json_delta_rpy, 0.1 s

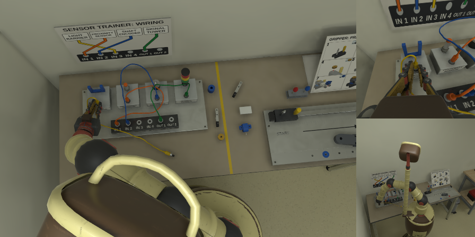R 389 611 93, 75 20 -63, 25 -97 0, 13. Camera 78 146 1485, 25 8 -96, 30 -95 0

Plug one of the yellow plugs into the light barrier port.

{"arm": {"grip": 0.24}}
